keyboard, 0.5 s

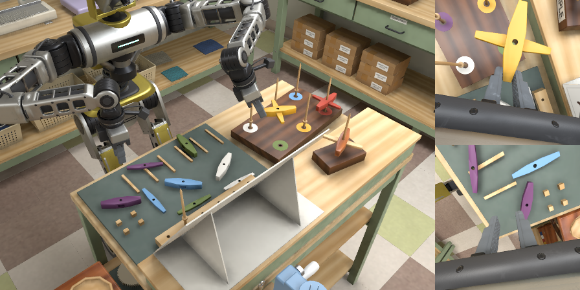R -274 809 859, 0 100 -1, 48 0 -88, 27. L 135 775 1022, 43 90 6, 15 0 -99, 17. Base. Camera 964, 0 67 74, 100 0 0

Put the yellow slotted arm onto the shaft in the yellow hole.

L> d59 r16 w24 q13 x16
